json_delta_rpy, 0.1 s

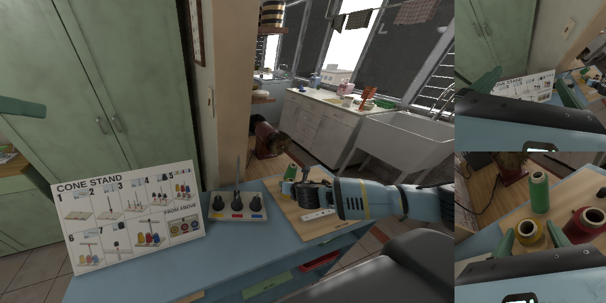R 514 -449 76, 74 -33 -59, -41 -91 0, 65. L 437 233 531, 78 -34 -53, -43 -90 -5, 110. Base. Head -17 34. Camera 123 -26 602, 79 -24 -56, -29 -96 0

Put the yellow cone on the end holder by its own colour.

{"right": {"position": {"x": -0.1, "y": -0.1, "z": 0.3}, "rotation": {"roll": -0.1, "pitch": -0.2, "yaw": 0.0}, "grip": 0.57}}
